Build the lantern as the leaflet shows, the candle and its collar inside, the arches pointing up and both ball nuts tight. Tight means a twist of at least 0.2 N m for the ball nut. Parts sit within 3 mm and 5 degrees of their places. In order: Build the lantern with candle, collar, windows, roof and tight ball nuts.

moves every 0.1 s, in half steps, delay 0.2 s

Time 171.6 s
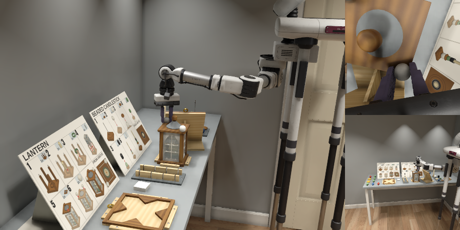C516 R495627649501600500400501496026e584580634

R502500501500620500500
R500500500500618500500
R500500500500618500500
R500500500500618500500
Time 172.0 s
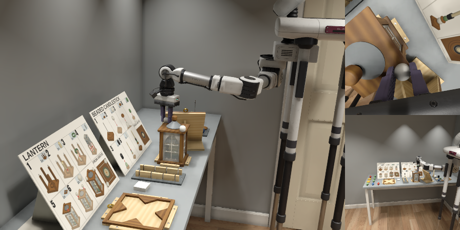C516 R495627649500600499430501572026e584581634

R500500500501618498500
R502500501501618498500
R500500500500618500500
R499502502500618500500
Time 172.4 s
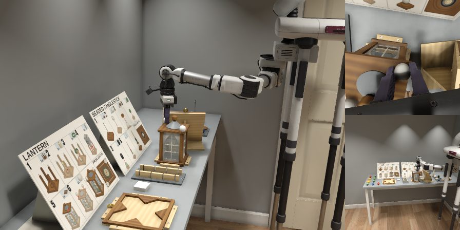C516 R495627649500600499506501600026e584580634

R499502502500618500500
R499502502500620500500e501506498
R500502500500620500500
R502502501501618498500
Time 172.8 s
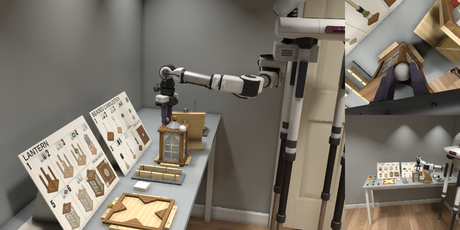C516 R495627649499600499577501563026e584580633

R502502501501618498500
R501502503500618500500
R500502500500618500500
R500502500500618500500
